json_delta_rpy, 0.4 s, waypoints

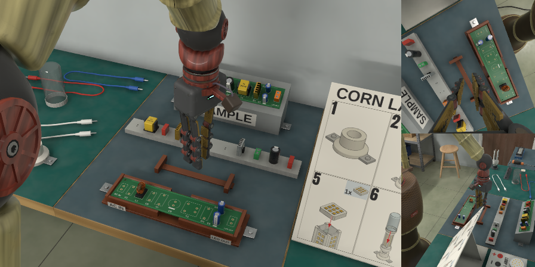R 604 168 941, -1 -1 -100, -98 20 0, 21. Camera 54 -182 1520, 66 41 -63, 55 -84 2

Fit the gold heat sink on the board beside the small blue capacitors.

{"arm": {"position": {"x": 84.0, "y": 95.3, "z": -4.2}, "rotation": {"roll": 0.3, "pitch": -0.5, "yaw": 23.3}, "grip": 0.30}}
